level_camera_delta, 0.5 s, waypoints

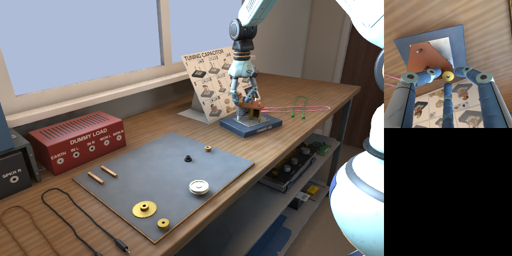R 176 317 981, 1 100 0, -99 1 16, 33, tips 0 -24 147, 21 12 147, -21 12 147. Base. Camera 1234, -1 40 91, 100 3 0

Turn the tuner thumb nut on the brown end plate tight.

R500507500500400500491t500505500i496497500m505498500 B500500500
